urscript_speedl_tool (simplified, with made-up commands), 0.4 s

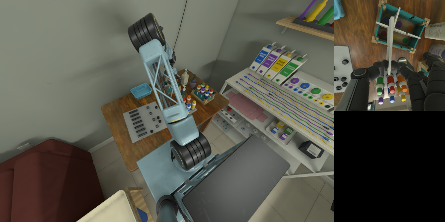R 44 756 867, 9 99 5, 87 -11 47, 0, tips 0 -12 175, 30 94 176, 0 10 178, -30 94 176. Camera 948, 0 82 57, 100 0 0

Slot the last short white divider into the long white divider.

speedl(in_tool([0.084, 0.123, 0.069, 0.00, -0.05, 0.49]), a=5)
rq_move(255)
set_thumb([0.000, -0.001, 0.002])
set_index([0.000, 0.000, 0.000])
set_middle([0.000, 0.000, -0.003])
set_ring([0.000, 0.000, 0.000])
